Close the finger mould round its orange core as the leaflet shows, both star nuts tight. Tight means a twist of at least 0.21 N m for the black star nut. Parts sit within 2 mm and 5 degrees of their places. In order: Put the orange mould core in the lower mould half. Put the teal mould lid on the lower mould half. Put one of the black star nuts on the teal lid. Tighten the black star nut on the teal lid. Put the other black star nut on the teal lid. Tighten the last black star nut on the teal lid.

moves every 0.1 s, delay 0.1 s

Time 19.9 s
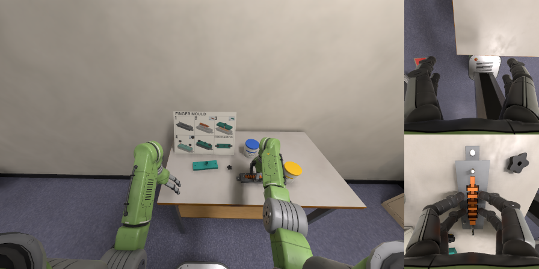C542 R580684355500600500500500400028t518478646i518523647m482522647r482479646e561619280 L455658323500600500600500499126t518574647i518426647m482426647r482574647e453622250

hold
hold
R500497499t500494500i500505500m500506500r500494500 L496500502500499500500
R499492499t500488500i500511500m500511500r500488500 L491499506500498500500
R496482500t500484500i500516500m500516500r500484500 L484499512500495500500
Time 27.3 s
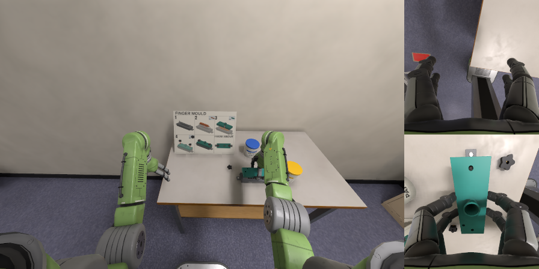C542 R580673355500600500499500400050t518468646i518533646m482533646r482468646e561616280 L440657335500600500599500515126t518574647i518426647m482426647r482574647e449620262

hold
hold
R499499499
R498499499
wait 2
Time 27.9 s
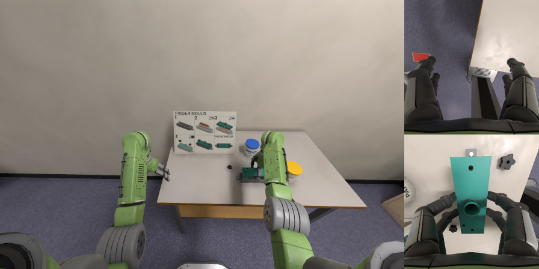C542 R579673355500600500499500400050t518468646i518533646m482533646r482468646e561616280 L440657335500600500599500515126t518574647i518426647m482426647r482574647e449620263

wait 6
R499500499
R499502498
R500504498
R500504499
R500503499
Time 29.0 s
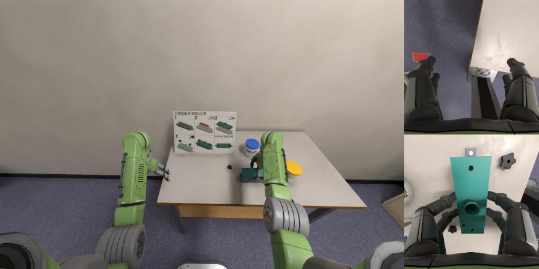C542 R579675354500600500499500400050t518468646i518533646m482533646r482468646e561617280 L440657335500600500599500515126t518574647i518426647m482426647r482574647e449620263

R500503499
R500504499
R500504499
R500504499
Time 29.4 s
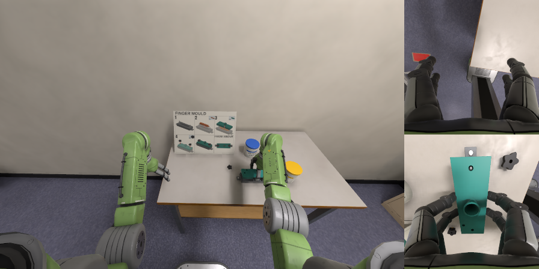C542 R579677355500600500499500400050t518468646i518533646m482533646r482468646e561618280 L440657335500600500599500515126t518574647i518426647m482426647r482574647e449620263

R499504499
R499504500
R499504500
R499504501
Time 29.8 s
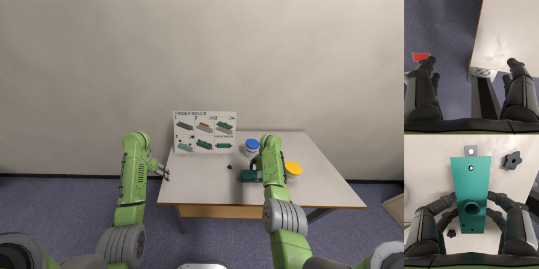C542 R579679355500600500499500400050t518468646i518533646m482533646r482468646e561619280 L440657335500600500599500515126t518574647i518426647m482426647r482574647e449620263

R499504501
R499503501
R499502500 L500500500
R499502498
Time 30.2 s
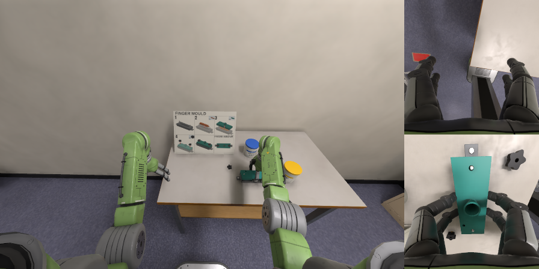C542 R579681356500600500499500400050t518468646i518534646m482534646r482468646e561620281 L440657335500600500599500515126t518574647i518426647m482426647r482574647e449620263

R499502496
R499502494
hold
R499501496
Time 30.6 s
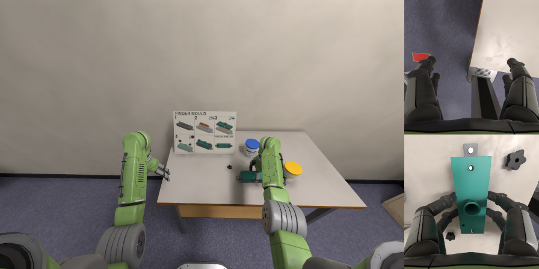C542 R579681354500600500499500400049t518468646i518534646m482533646r482468646e561621279 L440657335500600500599500515126t518574647i518426647m482426647r482574647e449620263

R499501497
R500501499
R500501501
R500501503
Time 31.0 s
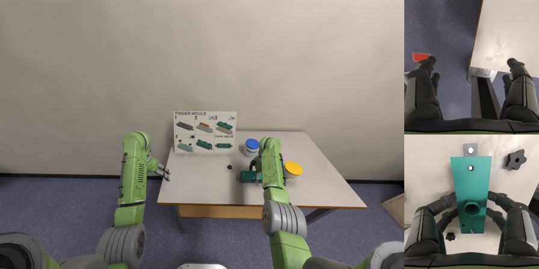C542 R579682354500600500499500400049t518468646i518534646m482533646r482468646e561621279 L440657335500600500599500515126t518574647i518426647m482426647r482574647e449620263

R501501502
R501500501
R501500499
R501500497
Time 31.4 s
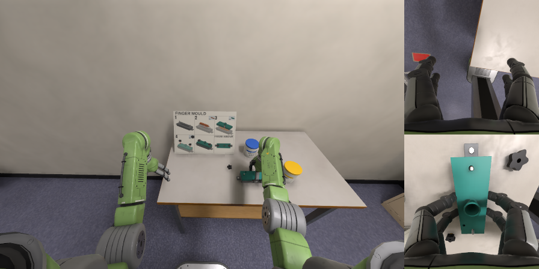C542 R579682355500600499499499400050t518468646i518534646m482534646r482468646e561621281 L440657335500600500599500515126t518574647i518426647m482426647r482574647e449620263

R500500497
R500501498
R499501498
hold
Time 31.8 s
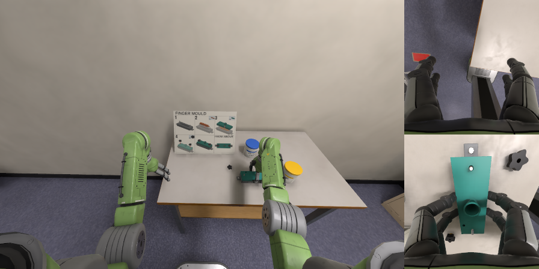C542 R579683355500600500499500400049t518468646i518534646m482534646r482468646e561621279 L440657335500600500599500515126t518574647i518426647m482426647r482574647e449620263

hold
Rt500520494i500471492m500471492r500528491
Rt500508498i500488498m500487498r500512498
R500500498t500499500i500500501m500500501r500500501
Rt500499500i500501500m500501500r500499500
Rt500499500i500502500m500502500r500499500
Rt500499500i500502500m500502500r500499500
